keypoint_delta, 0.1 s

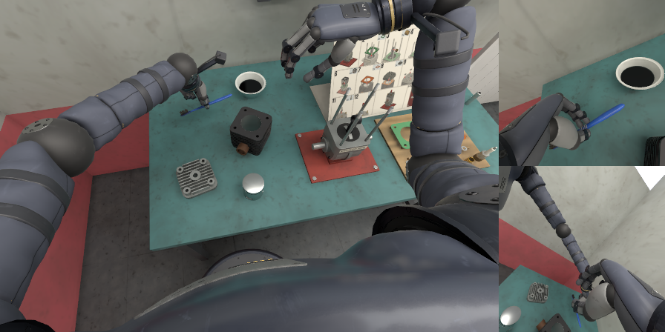R 93 308 348, -42 91 -1, -91 -42 -1, 26, tips 15 27 124, 24 67 126, 6 68 125, -10 40 66, -21 39 59. L -145 602 539, 22 97 -10, 40 -18 -90, 7, tips 15 -35 125, 24 -57 126, 6 -58 125, -10 -42 56, -22 -42 51. Base. Head -16 63. Camera 687, 0 89 45, 100 0 0

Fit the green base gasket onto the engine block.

R500500500504502500496498500t500500500i500499500r500500500l500500500 L517534502455512527462503515t502484495i498509497m500506498r500500500l501501500 B500500500 E500500
